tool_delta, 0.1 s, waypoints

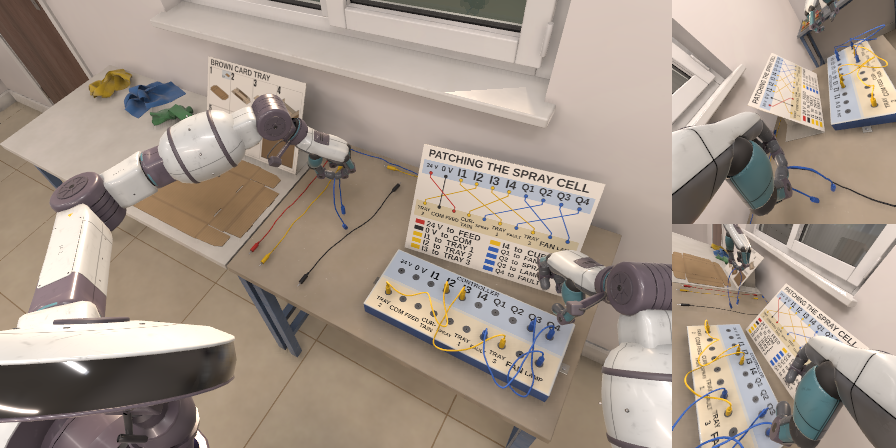R 317 873 448, -12 99 -3, -11 2 99, 19, tips 24 31 133, 25 86 135, 9 54 93. L -122 862 839, 0 99 14, -100 0 -2, 0, tips 25 -50 134, 28 -66 136, 8 -55 85. Base. Camera 1084, -11 78 62, 99 14 0

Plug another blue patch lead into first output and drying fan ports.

R559522513498506507501t500500500i500500500m500500500 L525475437500501499500t500496498i501505497m500500500 B499500500
